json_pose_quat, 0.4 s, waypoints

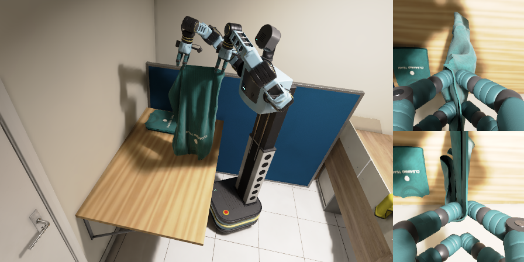R 513 -131 713, 15 -9 -98, 50 87 0, 1, tips 18 -4 129, 19 13 132, -19 8 130, -19 -4 127. L 328 -24 713, 15 -9 -98, 50 87 0, 0, tips 19 4 132, 19 -11 132, -19 -7 132, -19 9 131. Base. Camera 888 1081 1259, -30 -72 -62, -94 33 8
{"right": {"position": [0.513, -0.131, 0.713], "rotation": [0.085, 0.257, 0.962, -0.023], "gripper": 0.001, "thumb": [0.018, -0.004, 0.129], "index": [0.019, 0.013, 0.132], "middle": [-0.019, 0.008, 0.130], "ring": [-0.019, -0.004, 0.127]}, "left": {"position": [0.328, -0.024, 0.713], "rotation": [0.085, 0.257, 0.963, -0.022], "gripper": 0.000, "thumb": [0.019, 0.004, 0.132], "index": [0.019, -0.011, 0.132], "middle": [-0.019, -0.007, 0.132], "ring": [-0.019, 0.009, 0.131]}, "base": [0.000, 0.000, 0.000]}

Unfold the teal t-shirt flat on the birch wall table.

{"right": {"position": [0.496, -0.166, 0.709], "rotation": [0.078, 0.258, 0.963, -0.024], "gripper": 0.000, "thumb": [0.018, 0.002, 0.126], "index": [0.019, 0.004, 0.129], "middle": [-0.019, 0.003, 0.127], "ring": [-0.019, 0.002, 0.124]}, "left": {"position": [0.310, -0.059, 0.709], "rotation": [0.079, 0.257, 0.963, -0.024], "thumb": [0.019, -0.028, 0.109], "index": [0.019, 0.033, 0.096], "middle": [-0.019, 0.035, 0.095], "ring": [-0.019, -0.032, 0.096]}, "base": [0.000, 0.001, 0.000]}
